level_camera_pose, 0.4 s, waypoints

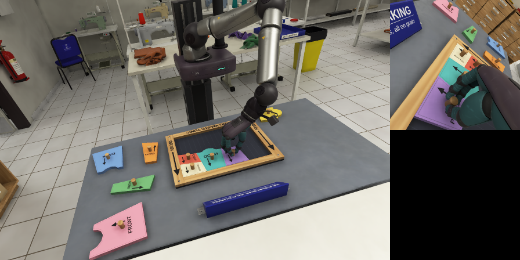R 77 552 602, -8 100 -3, -96 -8 -26, 6, tips 15 35 124, 25 56 126, 6 56 125, -10 42 57, -22 41 52. Base. Camera 1431, -7 59 81, 99 12 0
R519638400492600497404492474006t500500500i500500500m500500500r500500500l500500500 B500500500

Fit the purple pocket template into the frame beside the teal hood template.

R519638400492600497404492474008t500498500i500502500m500502500
